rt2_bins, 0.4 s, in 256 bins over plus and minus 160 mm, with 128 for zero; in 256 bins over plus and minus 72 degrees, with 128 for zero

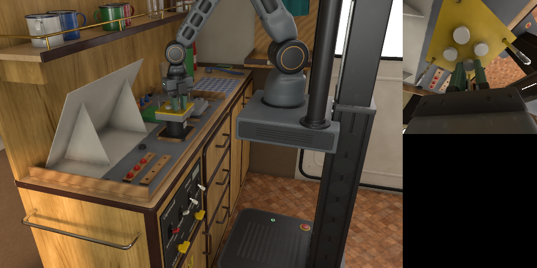R 398 157 935, 0 0 -100, -67 -75 0, 21. Base. Camera -80 1121 1341, 34 -83 -44, -93 -37 -2

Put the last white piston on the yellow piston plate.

0 128 128 124 128 128 128 158 128 128 128
